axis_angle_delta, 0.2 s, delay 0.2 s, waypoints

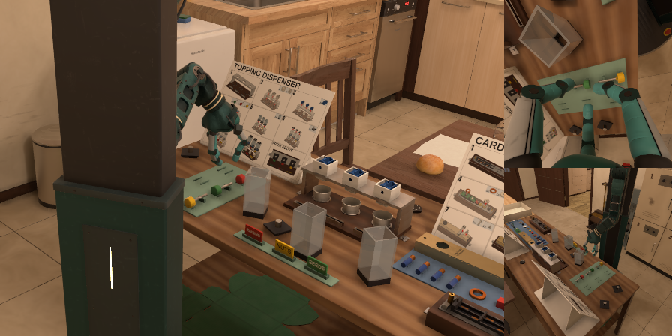R 355 -79 152, 9 -6 -99, -27 96 -8, 39, tips 0 -33 153, 16 9 153, -28 16 152. Base. Camera -1170 -494 883, 88 19 -43, 24 -97 6

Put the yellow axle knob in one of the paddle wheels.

position: -4.9 7.7 -6.5; rotation: 0.13 -0.09 -0.99 10.7; gripper: 4.0; thumb: 0.0 0.0 0.0; index: 0.1 0.0 0.0; middle: 0.0 0.0 0.0
base: 0.0 0.0 0.0
